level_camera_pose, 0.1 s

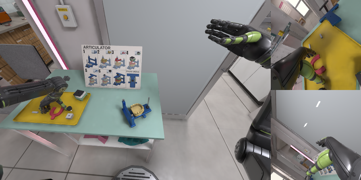R 257 108 354, -98 -10 16, 17 -12 98, 96, tips 15 -12 123, 21 106 124, 4 106 125, -13 107 122, -28 104 102. L -486 548 358, -1 99 -14, 100 1 1, 94, tips 15 8 124, 21 -101 125, 4 -101 125, -13 -102 121, -28 -100 105. Base. Camera 569, 0 73 69, 100 0 0
R564527338402490516517488598096t500500500i500500500m500500500r500500500l500500500 L378637340499599486600501501094t500500500i500500500m500500500r500500500l500500500 B500500500

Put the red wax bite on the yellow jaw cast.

L378638340499599486600501501094t500499501m500500501l500498499
